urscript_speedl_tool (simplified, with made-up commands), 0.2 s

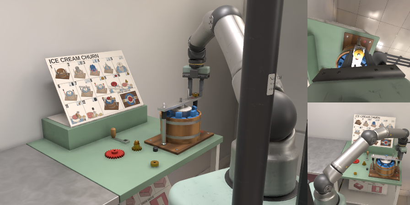R 184 326 1305, 0 100 0, 92 0 -39, 36. Base. Camera 512, 0 27 96, 100 1 0

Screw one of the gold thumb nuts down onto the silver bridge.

speedl(in_tool([-0.002, -0.004, -0.002, 0.01, 0.02, -2.09]), a=5)
rq_move(172)
set_base([0.000, 0.000, 0.00])
